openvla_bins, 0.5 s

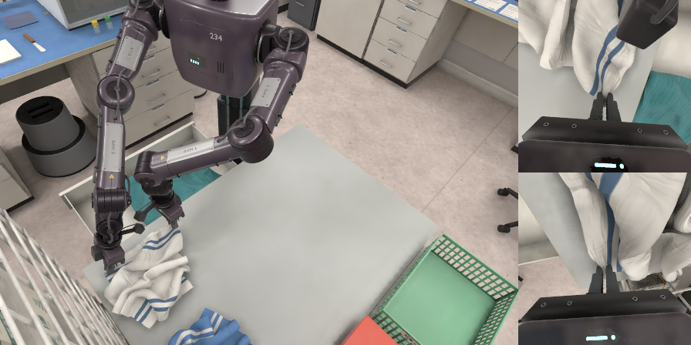R -463 299 1019, -25 80 54, 65 55 -52, 5. L -283 168 1088, 1 66 75, -74 -50 45, 6. Base. Camera 1816, 7 -61 -79

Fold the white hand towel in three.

134 117 122 128 128 128 16 135 123 122 128 128 128 16 128 128 128
